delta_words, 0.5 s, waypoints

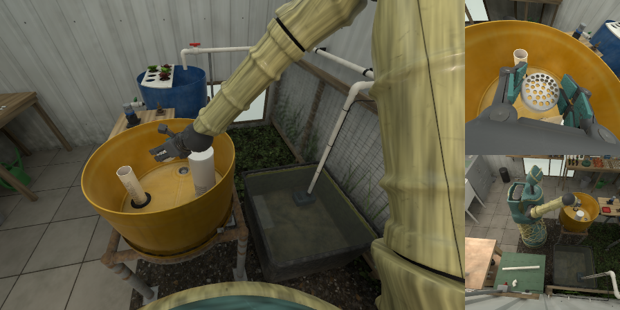R -256 440 534, -69 57 46, 54 -2 84, 65. Base. Head -9 41. Camera 1496, 0 66 75, 100 0 0

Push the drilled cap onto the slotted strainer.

R left 184 down 73 away 19 tipaway 1 ccw 17 close 9 E500500
